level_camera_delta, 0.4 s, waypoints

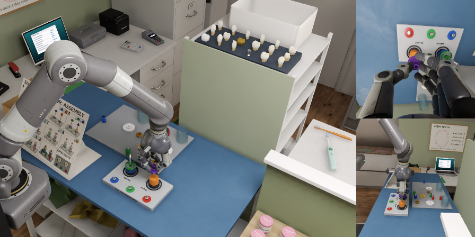R -44 1130 1101, -6 100 4, -83 -7 56, 10, tips 0 -16 176, 30 7 176, 0 17 179, -30 8 176. Base. Camera 1274, 3 63 78, 100 -4 0

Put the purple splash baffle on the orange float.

R500543500500500500490t500507498i500500500m500489496r500500500 B500500500
